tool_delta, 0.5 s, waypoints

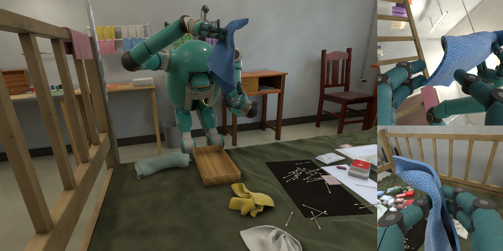R 135 -61 856, 59 26 -76, -79 -1 -62, 4, tips 0 -13 146, 12 8 148, -12 9 148. L 162 159 901, -57 -58 -58, 42 -81 41, 37, tips 0 28 145, 12 -27 146, -12 -26 146. Base. Camera 597, -2 32 95, 100 6 0

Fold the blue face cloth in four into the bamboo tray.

R501499500500500500496t500516493i500487494m500485493 L500500500500500500484t500491500i500508500m500508500
